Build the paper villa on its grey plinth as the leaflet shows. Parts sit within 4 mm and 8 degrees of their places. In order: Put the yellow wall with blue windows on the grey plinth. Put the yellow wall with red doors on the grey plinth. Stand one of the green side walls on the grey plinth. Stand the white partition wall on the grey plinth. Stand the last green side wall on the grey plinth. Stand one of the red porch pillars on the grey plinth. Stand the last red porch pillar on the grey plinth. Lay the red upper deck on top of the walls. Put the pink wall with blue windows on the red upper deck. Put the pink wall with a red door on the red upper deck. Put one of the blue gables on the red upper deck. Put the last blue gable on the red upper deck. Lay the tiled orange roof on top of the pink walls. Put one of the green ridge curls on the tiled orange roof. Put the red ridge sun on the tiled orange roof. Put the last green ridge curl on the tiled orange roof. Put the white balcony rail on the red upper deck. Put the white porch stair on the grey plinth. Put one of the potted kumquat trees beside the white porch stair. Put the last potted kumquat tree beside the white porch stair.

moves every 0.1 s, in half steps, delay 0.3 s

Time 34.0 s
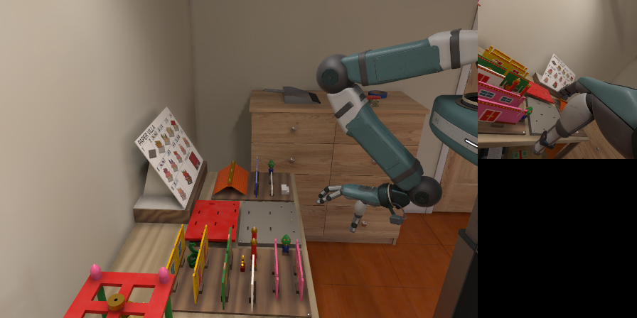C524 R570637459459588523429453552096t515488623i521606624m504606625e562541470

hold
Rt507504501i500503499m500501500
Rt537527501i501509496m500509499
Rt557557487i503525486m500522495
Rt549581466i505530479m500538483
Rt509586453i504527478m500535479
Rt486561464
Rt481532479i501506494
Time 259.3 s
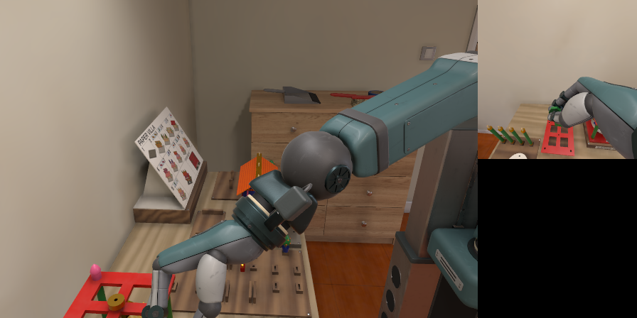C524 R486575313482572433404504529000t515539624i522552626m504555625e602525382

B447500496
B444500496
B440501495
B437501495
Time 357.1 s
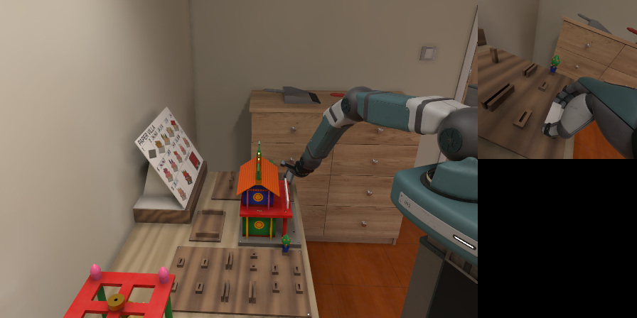C524 R549679574462592505515501599044t516516624i521574625m504576626e586565488

hold
R500488500
R501474496
R504464482
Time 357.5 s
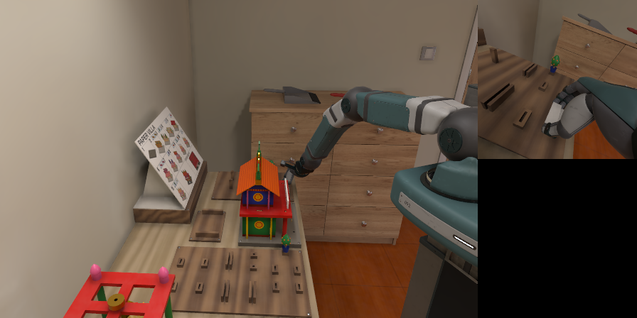C524 R549679574462592505515501599044t516515625i521574625m503575626e586565488

R507460465
R513460442
R518464420500498500500
R521472407
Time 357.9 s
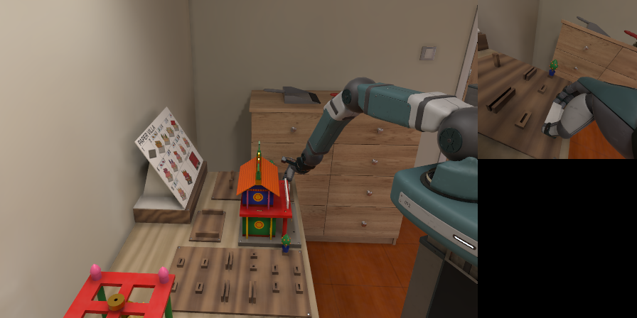C524 R550671569462592505515500599044t516515625i521574625m503575626e586555488

R521482402
R523490401498498499500
R523496401
R521502402500498500500
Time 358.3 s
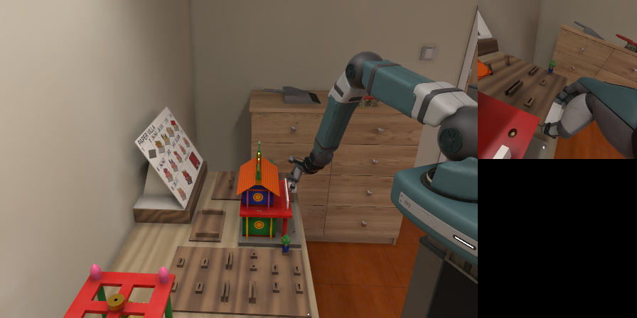C524 R555666551462592506514500599044t516515625i521574625m503575626e586538486

R522508405
R519514418
R515520436
R510524459
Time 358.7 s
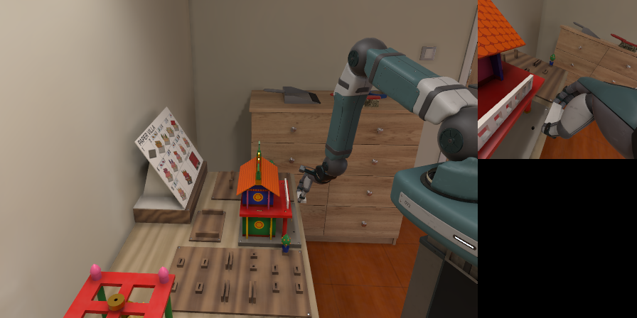C524 R560666530461592506513499599044t516515625i521574625m503575626e586532484

R503522480500498500500
R501512493
R500504497t500523495i500486497
hold
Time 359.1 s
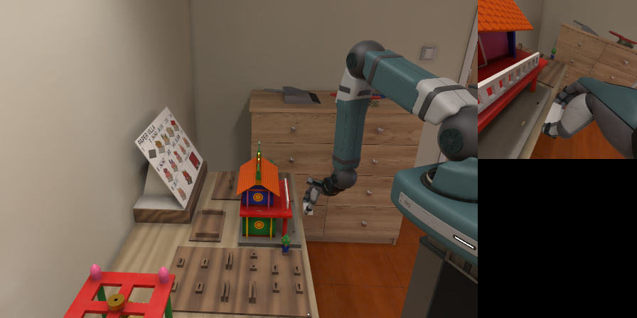C524 R563670521461592505512499599044t516515625i521574625m503575626e585535484

hold
B501500500
B509500500
B522500500
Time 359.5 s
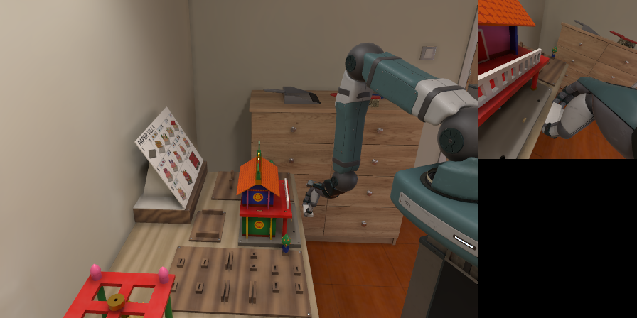C524 R563671520461592505512499599044t515516624i521574625m503575626e584536484

B531500500
B528500501
B515500501
hold
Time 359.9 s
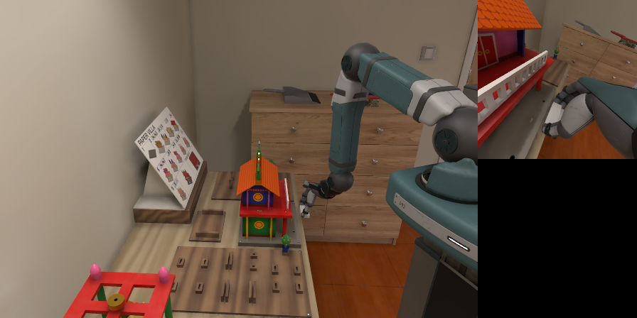C524 R555671518461592505512499599044t515516624i521574625m503575626e577536482

hold
hold
hold
hold
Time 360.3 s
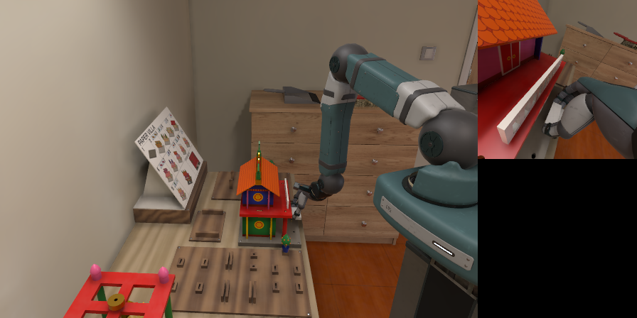C524 R552671516461592505512500599044t515516624i521574625m503575626e573536480

hold
R506494499502502501500
R507492501
R502498501
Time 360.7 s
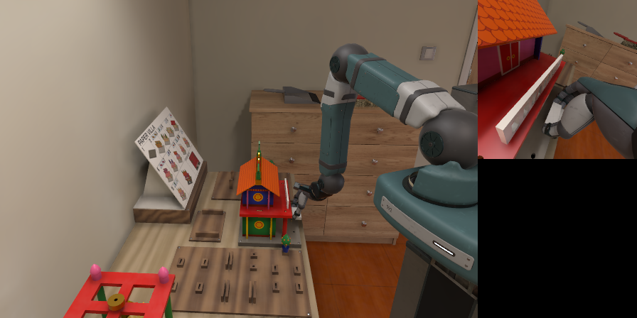C524 R552671516461592505512499599044t515516624i521574625m503575626e573536480

R496506499502500501500
R496508499
hold
R500500500
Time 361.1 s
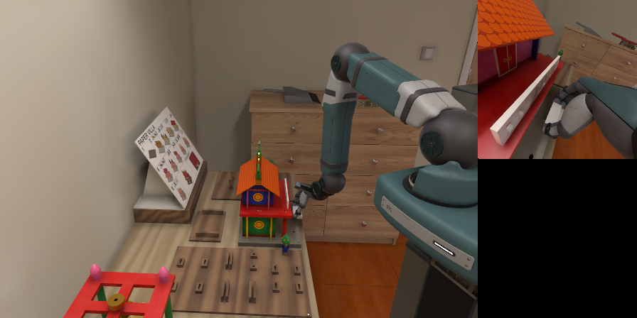C524 R552670516461592506512498599044t515516624i521574625m503575626e574536480

hold
R497500500
R489506501499500502500
R482514501499498502500
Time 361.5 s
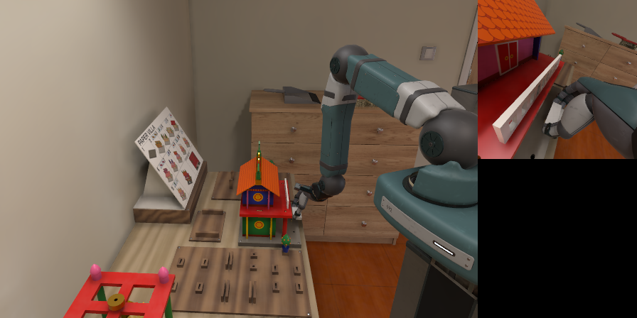C524 R552671516460592507512498599044t515516624i521574625m503575626e573536481

R483516499
R489516501
R494516501502500501500
R498514499
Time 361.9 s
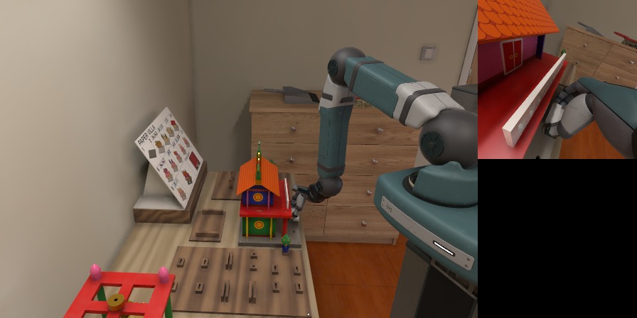C524 R549673517460591506511499599044t515516624i521574625m503575626e572539480

R500508500
hold
hold
R500506500
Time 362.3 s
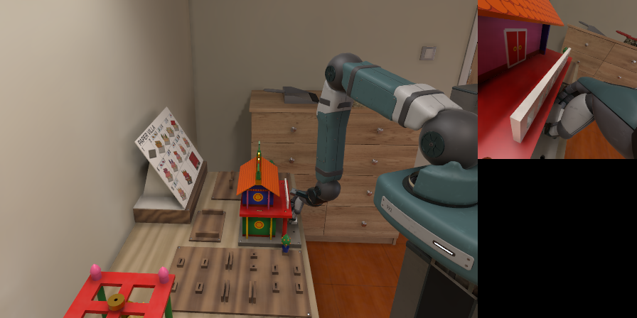C524 R548676517459591506511499599044t515515624i521573625m503575626e571542481

R500510500
hold
hold
hold
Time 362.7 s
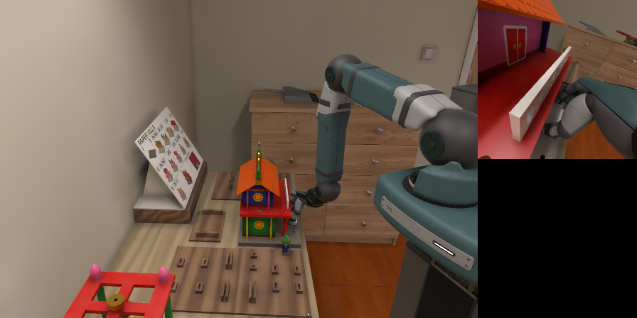C524 R548677517459591506511499599044t515515624i521573625m503575626e571543481

Rt501512499i500493499m500496499
Rt500499500i500499500m500499500
Rt500498500i500502500m500502500
Rt500497500i500504500m500504500
Rt500492500i500512500m500512500
Rt500491500i500512500m500511500
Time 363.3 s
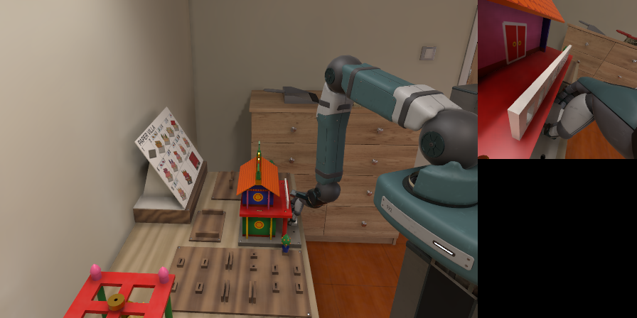C524 R548677517459591506511499599048t515512625i521575626m503575626e571543481

Rt500496500i500507500m501507500
Rt500501500
Rm500499500
hold
